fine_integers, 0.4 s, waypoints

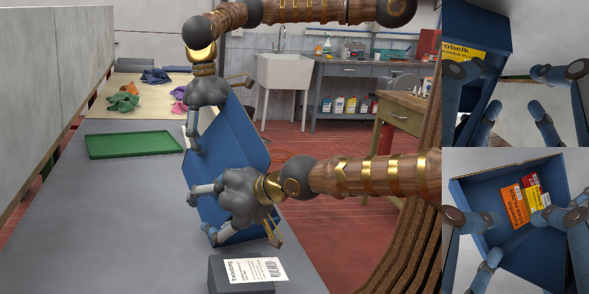R 646 0 222, -18 9 -98, 70 71 -7, 71, tips 0 -41 178, 43 0 179, -8 49 181, -42 0 179. L 672 165 123, 48 -67 -56, 22 72 -66, 65, tips 0 42 179, 45 -2 180, 1 -43 179, -41 0 179. Base. Camera 782 987 558, -14 -93 -33, -99 13 6
64621,33,22246,-11198,-27139,-150,7116,0,-4150,17836,4265,-36,17936,-820,4926,18072,-4160,21,17868,67246,16515,12309,207,23731,-10104,6462,0,4157,17894,4546,-152,17969,97,-4264,17938,-4146,-13,17869,0,0,0

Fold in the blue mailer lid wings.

63897,462,21593,-11283,-26811,1365,5481,0,-4151,17833,3965,164,17836,1848,1038,16370,-4168,21,17863,67170,16219,12247,272,23656,-10165,6226,0,4224,17886,2748,948,17368,725,-3995,17833,-4144,-9,17873,-29,66,0
